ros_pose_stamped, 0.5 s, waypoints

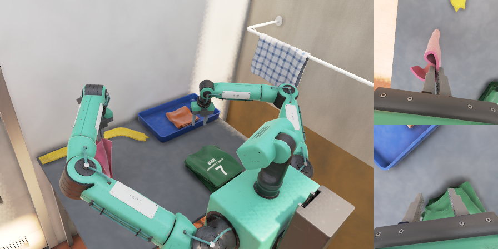R 616 -271 186, 9 0 -100, -50 -87 -5, 50. L 693 236 284, -1 1 -100, 6 -100 -1, 5. Base. Camera -193 639 1100, 56 -57 -61, -66 -75 9
right_pose: {position: {x: 0.6159, y: -0.2710, z: 0.1861}, orientation: {x: -0.965, y: 0.258, z: -0.046, w: 0.011}}
right_gripper: {position: 0.0499}
left_pose: {position: {x: 0.6926, y: 0.2360, z: 0.2840}, orientation: {x: -1.000, y: -0.028, z: 0.003, w: 0.003}}
left_gripper: {position: 0.0047}
base: {forward: 0.0000, left: 0.0000, turn_left: 0.000}

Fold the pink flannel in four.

right_pose: {position: {x: 0.6159, y: -0.2708, z: 0.1862}, orientation: {x: -0.965, y: 0.258, z: -0.046, w: 0.011}}
left_pose: {position: {x: 0.6927, y: 0.2350, z: 0.2842}, orientation: {x: -1.000, y: -0.028, z: 0.003, w: 0.002}}
left_gripper: {position: 0.0042}
base: {forward: -0.0001, left: 0.0002, turn_left: 0.000}
